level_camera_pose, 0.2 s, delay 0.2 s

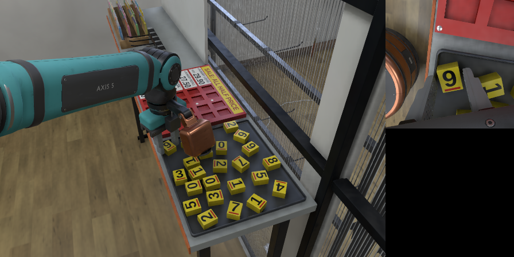R -91 580 616, 0 100 0, 75 0 66, 37. Camera 606, -3 65 76, 100 4 0
R477645404500600500575500566037

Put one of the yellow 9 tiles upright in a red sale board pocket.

R477645404500600500575500566000
